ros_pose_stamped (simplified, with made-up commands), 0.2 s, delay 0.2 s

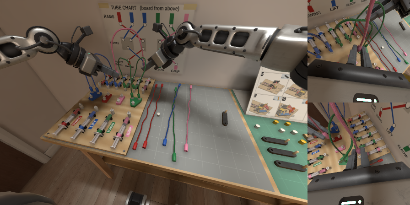R 564 153 157, 20 72 -66, 97 -23 5, 11. L 483 261 157, 51 -54 -66, -69 -72 5, 12. Base. Head 13 43. Camera 121 19 378, 71 16 -68, 22 -98 0
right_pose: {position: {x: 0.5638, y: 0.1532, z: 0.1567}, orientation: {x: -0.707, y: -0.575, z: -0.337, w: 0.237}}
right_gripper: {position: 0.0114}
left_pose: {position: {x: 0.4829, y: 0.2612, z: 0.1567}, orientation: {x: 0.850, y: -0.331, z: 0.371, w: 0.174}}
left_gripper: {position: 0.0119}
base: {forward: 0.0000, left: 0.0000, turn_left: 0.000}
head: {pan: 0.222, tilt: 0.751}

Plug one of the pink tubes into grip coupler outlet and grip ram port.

right_pose: {position: {x: 0.5617, y: 0.1672, z: 0.0957}, orientation: {x: -0.720, y: -0.551, z: -0.335, w: 0.256}}
right_gripper: {position: 0.0000}
left_pose: {position: {x: 0.4896, y: 0.2710, z: 0.0943}, orientation: {x: 0.838, y: -0.345, z: 0.389, w: 0.164}}
left_gripper: {position: 0.0000}
